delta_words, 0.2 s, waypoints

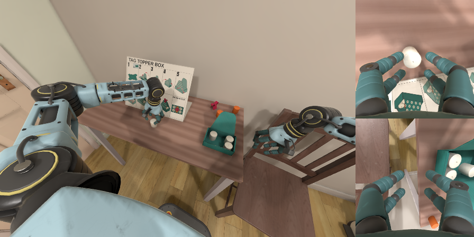R 372 476 262, -24 97 10, -89 -26 39, 36, tips 19 -26 131, 19 26 131, -19 26 131, -19 -26 131. L -143 502 451, -21 97 9, -89 -23 40, 36, tips 19 26 131, 19 -26 131, -19 -25 131, -19 26 131. Base. Head 27 48. Camera 567, 0 74 67, 100 0 0

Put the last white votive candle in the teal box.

R right 0 close 1t500500500i500500500m500500500r500500500 L down 22 tipaway 0 open 1t500499500i500500500m500500500r500500500 B500500500
